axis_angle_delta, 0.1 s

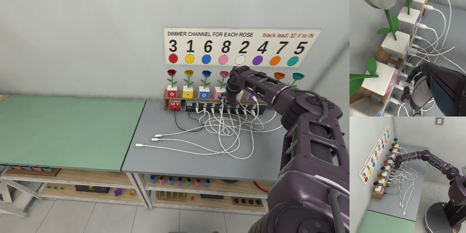R 564 -486 117, 64 30 -71, -40 -65 -64, 1, tips 14 29 90, 17 48 92, 6 38 52, -9 36 47, -18 35 43. Base. Camera 127 -36 544, 67 -29 -68, -39 -92 0

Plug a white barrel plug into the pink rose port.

position: 0.0 -0.1 0.0; rotation: -0.90 -0.43 0.06 0.2; gripper: 0.0; thumb: 0.2 0.4 -0.2; index: 0.0 -0.5 -0.3; middle: 0.0 0.0 0.0; ring: 0.0 -0.1 0.0; little: 0.1 -0.1 0.0
base: 0.0 0.0 0.0
